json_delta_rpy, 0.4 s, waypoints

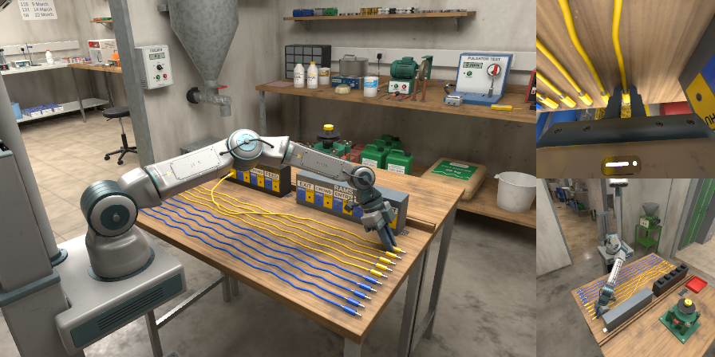R 696 -414 15, 7 -49 -87, 99 14 0, 13. Base. Camera -186 -860 664, 61 68 -41, 73 -68 -4

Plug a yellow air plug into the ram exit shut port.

{"arm": {"position": {"x": -0.1, "y": 0.0, "z": -2.1}, "rotation": {"roll": 0.1, "pitch": 0.0, "yaw": 0.0}, "grip": 0.25}}
